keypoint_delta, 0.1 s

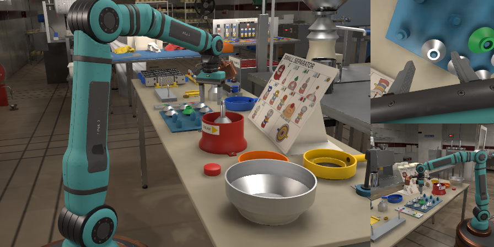R 94 367 1472, 0 100 -1, -85 1 53, 67. Camera 445, -1 30 95, 100 3 0

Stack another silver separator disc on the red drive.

R500519504499501501499500501
